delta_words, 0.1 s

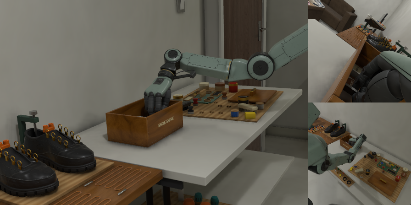R -4 429 1474, -9 98 -18, -52 -20 -83, 0, tips 20 48 148, 30 66 149, 9 66 149, -14 52 67. Base. Camera 481, -1 24 97, 100 5 0

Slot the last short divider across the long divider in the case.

R down 1 tipaway 1 tipright 1t503524490i498488495m498488494r500500500 B500500500
